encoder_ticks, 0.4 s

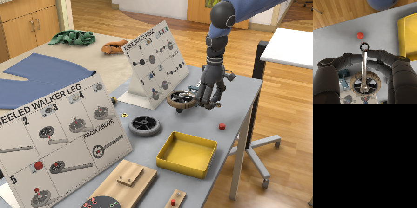R joints 120 44 -123 120 -71 14 75, 661 -257 917, -1 0 -100, 6 100 0, 7, tips 0 -16 158, 15 13 160, -15 14 160. Torso joints 605. Base. Camera 116 740 1585, 55 -66 -51, -77 -64 1
3418,2549,650,3409,1244,2205,2899,7,0,-16,158,15,13,160,-15,14,160,605,0,0,2048

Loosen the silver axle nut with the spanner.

3411,2549,649,3409,1248,2196,2899,0,0,-5,152,15,4,155,-15,4,154,605,0,0,2048
